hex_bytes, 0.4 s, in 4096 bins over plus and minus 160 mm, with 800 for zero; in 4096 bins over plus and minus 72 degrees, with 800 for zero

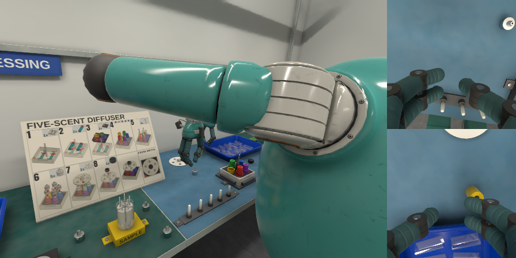R 80 342 930, -3 100 4, -60 -5 80, 28, tips 0 -23 145, 12 22 147, -12 22 147. L 10 304 633, 0 100 0, 68 0 73, 16, tips 0 17 145, 12 -16 146, -12 -16 147. Base. Camera 436, 1 28 96, 100 -5 0

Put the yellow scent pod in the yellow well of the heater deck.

7DD9D39368067FB882C62800800800800800800800800800800800800800800800DEC800800800800800800800800800800800800
